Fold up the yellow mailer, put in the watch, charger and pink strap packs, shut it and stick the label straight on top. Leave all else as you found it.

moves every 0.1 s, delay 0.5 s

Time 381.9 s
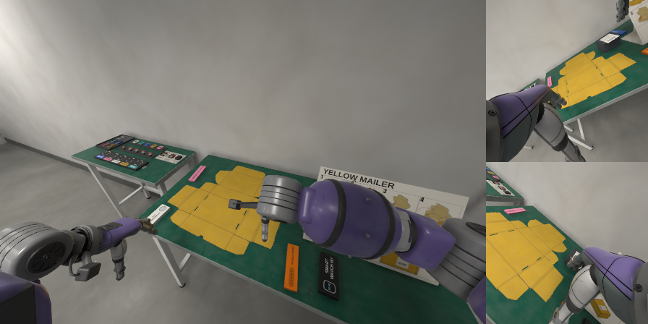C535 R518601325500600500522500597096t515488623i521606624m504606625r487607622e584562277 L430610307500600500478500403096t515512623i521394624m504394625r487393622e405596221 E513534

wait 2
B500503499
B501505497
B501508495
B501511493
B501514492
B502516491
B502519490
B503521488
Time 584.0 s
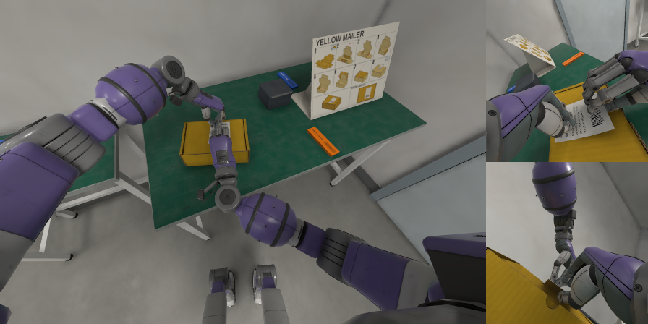C560 R479608339492550586488413548018t516528625i521561626m504561625r487561621e554601252 L475611355498599486406493466000t514456623i522451625m504451623r488451620e421556291 E496559

R500501495 Lt504481492i498511495m500502500
R500501490t498501499e504500496
R501500486t498501499e505501494
R501498482t498501499e505502491
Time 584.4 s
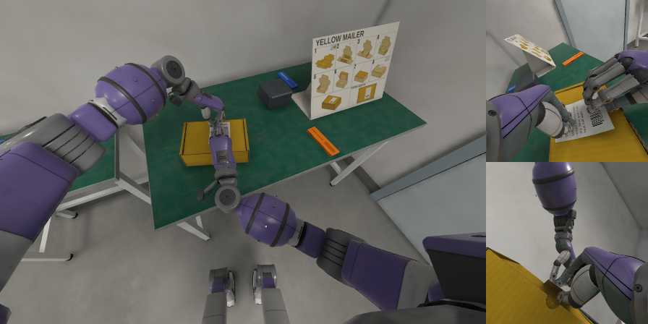C560 R479608339492550586488413548017t516529625i521561626m504561625r487561621e554602252 L474611355498599486406493466000t513457623i522451625m504450623r488451620e421556291 E496559

R501499481e505502489
R501500482499500500500 Lt503486494i499508496m500501500
R501500485t498500499 Lt502495498i499504499m500498502r500500501
R500500491t499500500 Lt501500500i500502500m500496503r500502501
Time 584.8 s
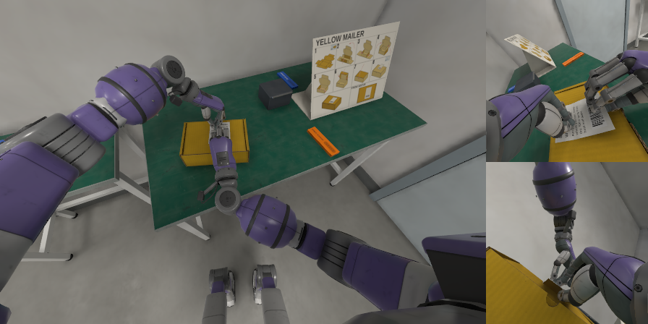C560 R479609337492549587488413548015t516531625i521561626m504561625r487561621e555602250 L475611355498599485406493466000t513455623i522451625m504450623r488452620e421556290 E496559

Rt501501500 Lt501500500i500501500
Lt501499499i500499500m499496502r500497501
Lt501495498i499501499m499497502
R500500500 Lt502492497i499503498m500498501
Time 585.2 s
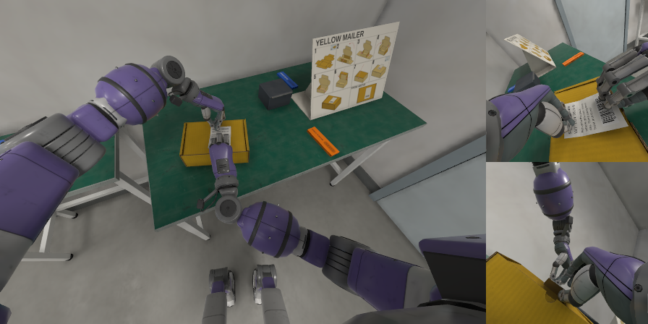C560 R480608329492550586488414549014t514532624i521561626m504561625r487561621e557602246 L474612355498599485406493466000t513455623i522451625m504450623r488452620e421556291 E496559

Lt502490497i499504498
R502497502495501501500t500504500i500493499m500495500r500496500 L499506499t503489496i499504498m500499501
R505492504487503501500 L501505500t503488496i499505498m500500501
R508486509480504501500m500495500r500496500e493501499 L503504502t503487496i498506497m500501501
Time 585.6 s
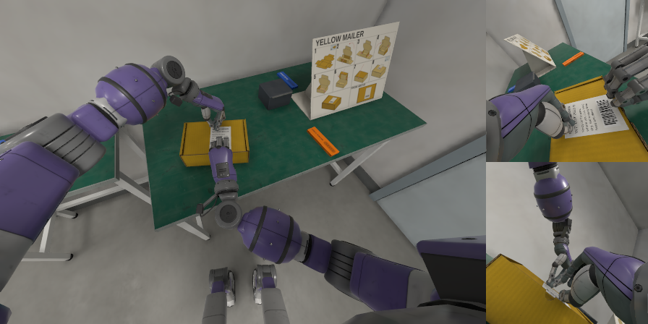C560 R480608328492550586488414549013t515533624i521561626m504561625r487561621e557602246 L474612355498599485406493466000t513457623i522451625m504450623r488453620e422556291 E496559

R510484517475504502500t500503500i500496500m500495500r500496500e487500510 L502504504t504485495
R506488528479503502500t500503501i500496501m500495500r500496500e484497521 L501504505i498507497
R500497538t500503501m500496500r500496500e485494527 Lt504486495i499506497
R497509540t500504500r500496500 Lt505483494i500507497m501502500
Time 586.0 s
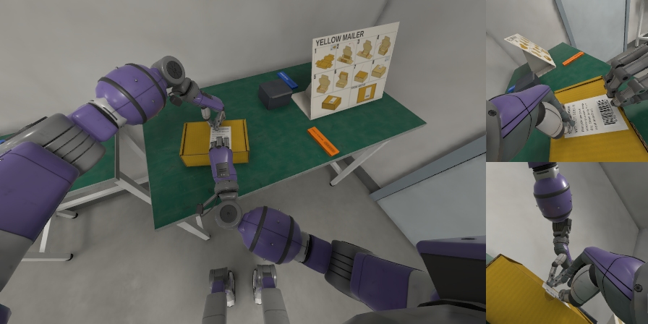C560 R481608329492554584489416553009t515534624i521558625m504558625r487559621e557603245 L474612355498599485406493466000t513457623i522452625m504450622r488452620e422556291 E496559

R498518531499500500500t500503499i499497499 Lt505481492i500509496
R499520520t501508497i499495498m500497499 Lt504484494i499507497m500501500
R499518508t501513495i499492497m500496498 Lt504487495i499504498m500501500r499498501
R500513502t501507498i500497499m500498499
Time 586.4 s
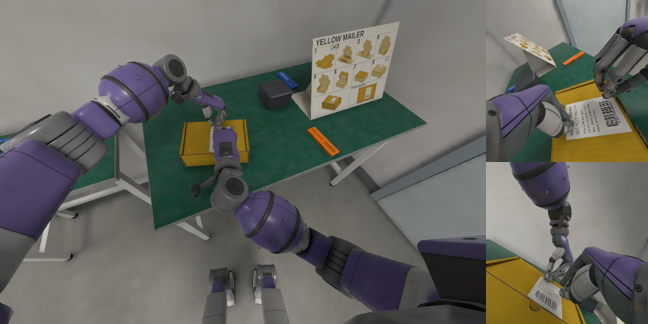C560 R484603336494576565494435576000t515538625i522553626m504552625r487554621e551602252 L475611356498599485406493466000t512457624i520452625m504450623r488452620e424556292 E496559

Rt501505499i500499500 Lt505480492i499511495m500503499
Rt501503499 Li498511495
Rt502508497i499495498m500498499 Lt504481492
R500503501500500499500t502514494i499491496m500496498 Lm501503499
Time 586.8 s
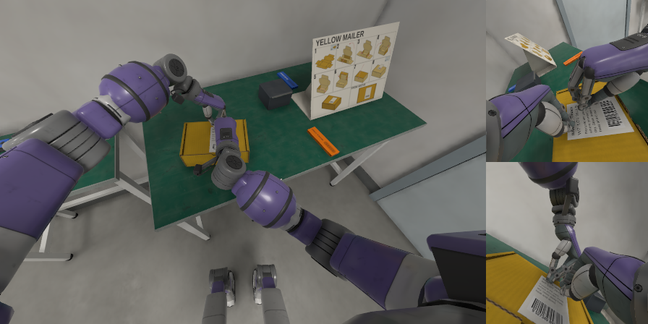C560 R483609347494577564494436577000t514540624i521549625m504550625r487551621e549600256 L475611357498599485406493466000t513456624i521452625m504451623r488451621e424556292 E496559

R500503501t502514494i499490496m500495498 Lt505483492
Rt502510496i500492497m500496498 Lt505482492
Rt501500500i500498499m500499500
R501502498t501499500 Lt504485494i499510496m500503500
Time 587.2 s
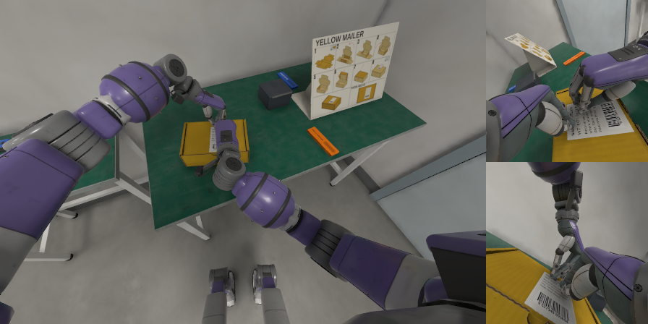C560 R483611347494577564494436576000t514542624i521551626m504550625r487551621e549601255 L475611357498599485406493466000t513454623i522451625m504450623r488451620e424556292 E496559

R501502492 Lt503494497i501504498m500499501
R501503486t501505498i499495498m500497499 Lt502500499i501500500m499497502
R500503482t501511495i499491496m501495497 Li501500500
R500503481t501512494e505503488 Lt501499499
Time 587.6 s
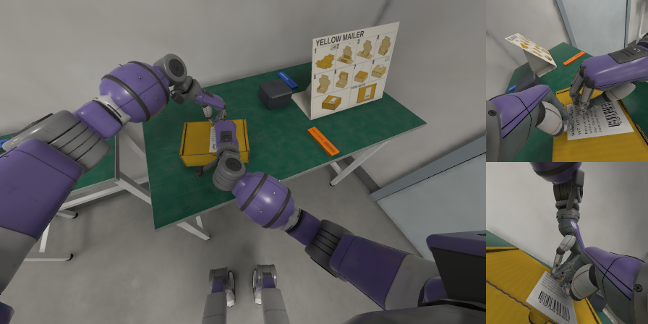C560 R483611347495576564493436576000t514544623i522551626m504550625r487551621e549601255 L475611357498599485406493466000t513454623i521451625m504450623r488451621e424556292 E496559

R501502480t501504498i499496498m500498498e506503488 Lt501499499
R502500481t500498501i499499500m499500500e506503488 Li500499500
R502496482i500499500e504502489 Lm499496502
R501490486t500496501i500501501m500502501r500503501e502501492 L498499499
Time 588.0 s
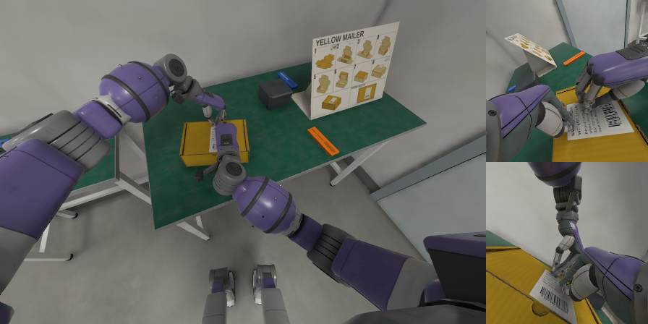C560 R483612343495576564493435576000t514544622i522551625m504550625r487551621e550602252 L475611357498599485406493466000t513456623i522450625m504450623r488451621e424556292 E496559

R501481488t500486502i502513502m500511501r500514502e500501495 L498489499
R501474485t500474501i501523501m499521501r499525501e499501495 L492478496500501500500t500502500i501497501m499495502r500496501
R502470475t500473500i500526499m501523500r500526500e499501490 L482472489t500515502i502486503m499487502r499486502
R502468467i498518498m501515499r501517499e498502486 L471471481t501528502i501471503m500477501r500475501
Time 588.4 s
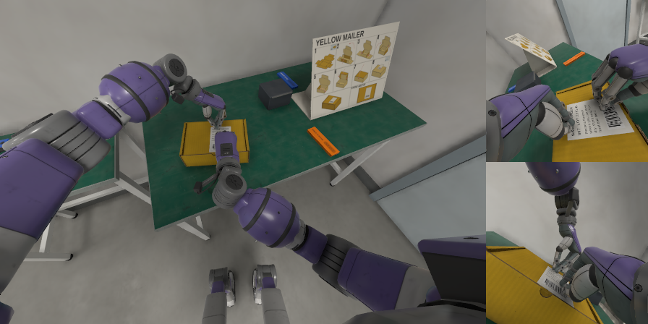C560 R484611334495576564493436576000t514543623i522552626m503550625r487551621e553603247 L475611357498599485406493466000t513457623i522450625m503450623r488451621e424556292 E496559

R502468465t500492500m501511499r501507499e496502485 L462473473t501528501i500476501m501482500r500474500e457489477
R502473471e495502487 L459475471i499481498m501484499e457488474
R502478477e495501490 L459475471i498494497m501492499
R501487486t501501500 L466479476t501502500r500498499
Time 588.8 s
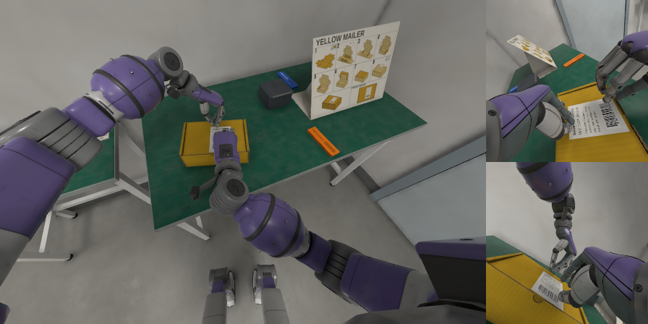C560 R484602327495577564493436576035t514521624i523572627m503569626r486573623e553603243 L472604354498599485406493467001t513460623i523445627m502443626r487445622e418553290 E496559

R501494494i500499500 L475485483
Rt501501500 L484491490
hold
Lt501499500i499501500m501501500
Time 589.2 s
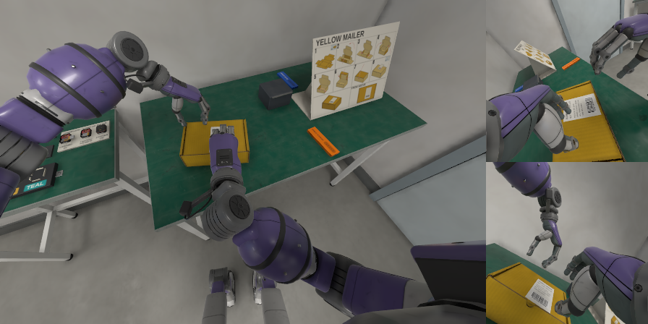C560 R485590315495577564493436576053t514512624i521581626m504579625r488580622e552604238 L456593343498599486406493466052t514487624i523419626m503421626r487420622e401549280 E496559

hold
L500500500
hold
hold
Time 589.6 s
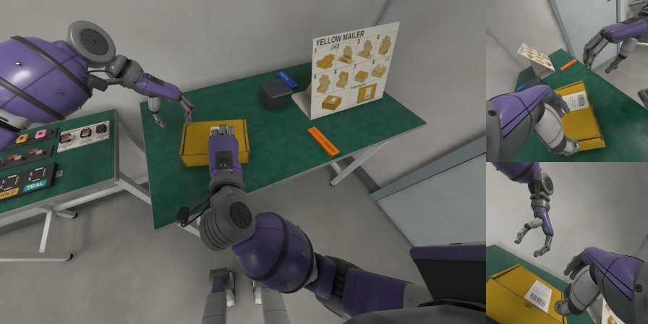C560 R485589313495577564493436576051t515513624i521580626m504580625r487580622e551604237 L449589338498599485406493467053t514487624i522419625m503419625r487420621e395547274 E496559

hold
hold
hold
hold
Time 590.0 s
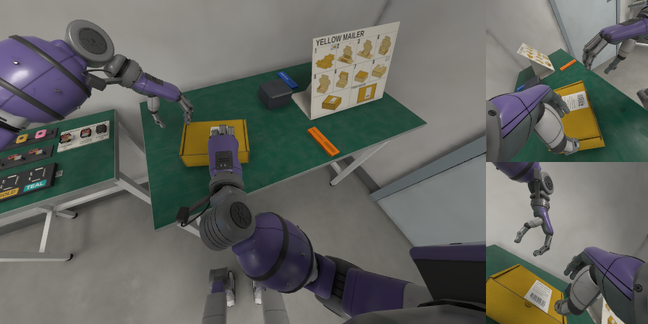C560 R485589313495577564493436576051t515514624i521580626m504580625r487580622e551604237 L449589338498599485406493467051t515486624i521420625m504420625r487420621e395547275 E496559

hold
hold
hold
hold
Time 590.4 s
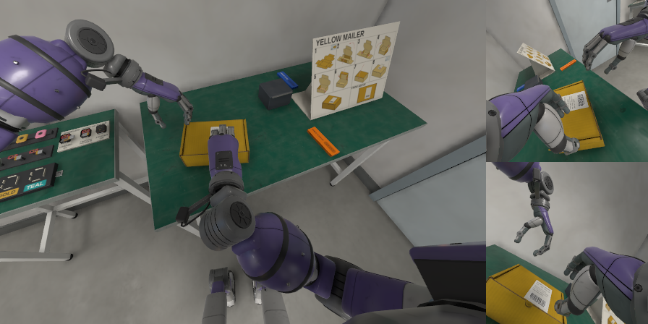C560 R485589313495577564493436576051t515514624i521580626m504580625r487580622e551604237 L449589338498599485406493467051t515486624i521420625m504420625r487420621e395547275 E496559

done
